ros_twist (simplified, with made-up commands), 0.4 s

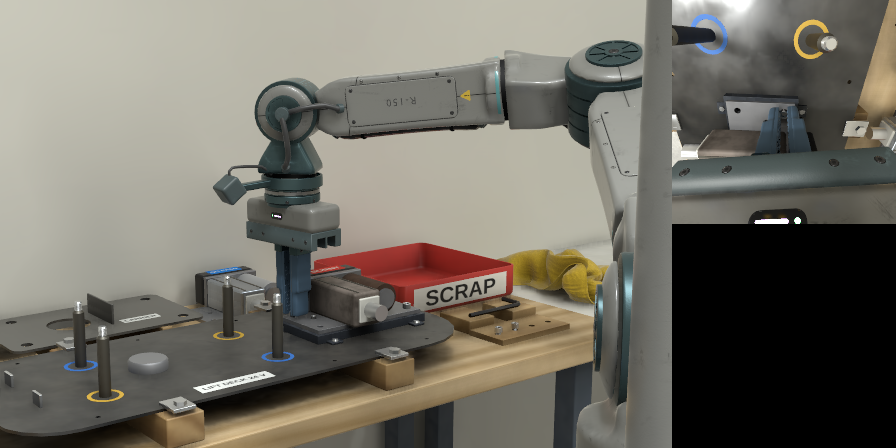R 598 43 863, 0 -1 -100, 97 26 0, 8. Camera -496 608 1192, 85 -48 -19, -49 -87 0

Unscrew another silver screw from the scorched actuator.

twist: {linear: {x: 0.001, y: 0.001, z: 0.000}, angular: {x: 0.01, y: 0.01, z: 2.25}}
gripper: {position: 0.000}
